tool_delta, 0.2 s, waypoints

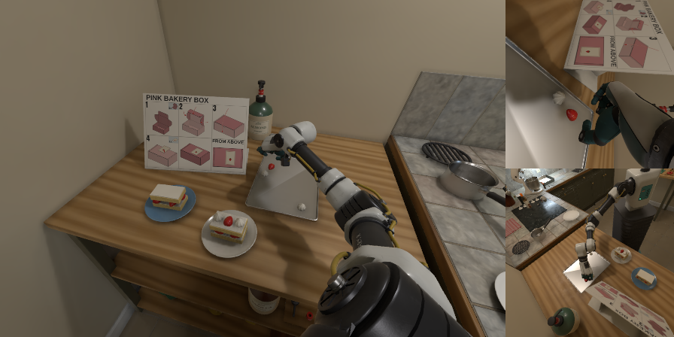R 94 525 712, 15 90 41, -91 -4 41, 21, tips 17 22 106, 17 72 107, 6 44 74, -10 40 66, -22 39 60. Base. Head -45 37. Camera 1446, 2 63 77, 100 -3 0

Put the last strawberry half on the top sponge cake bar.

R505503533501500500501t500500500i500500500m500500500r500500500l500500500 B500500500 E500500
